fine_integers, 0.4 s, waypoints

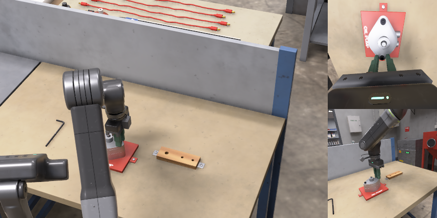R 543 203 87, 0 0 -100, 99 11 0, 21. Base. Camera -619 -512 1443, 67 31 -67, 38 -92 -5
54300,20344,8675,-20956,-23383,64,2093,0,0,0

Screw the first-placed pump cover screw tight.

54282,20323,8692,-8858,-30178,8,2092,1,1,-2
